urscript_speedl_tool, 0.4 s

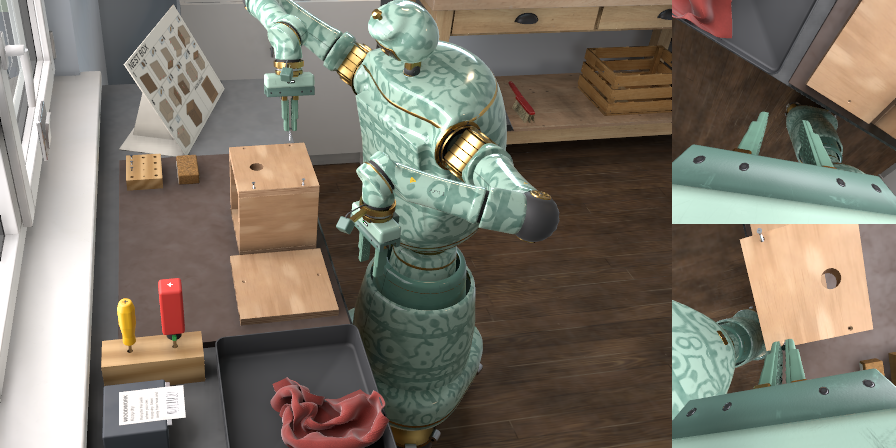R -52 958 1674, 6 95 -30, -98 0 -21, 6. L 131 1028 1264, 0 100 0, -49 0 87, 44. Base. Camera 1215, 3 59 80, 100 -6 0

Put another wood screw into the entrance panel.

speedl(in_tool([-0.006, -0.002, 0.013, 0.01, 0.02, 0.00]), a=5) # right
rq_move(254) # right
speedl(in_tool([0.000, 0.000, 0.000, 0.00, 0.00, 0.00]), a=5) # left
rq_move(153) # left
set_base([0.000, 0.000, 0.000])
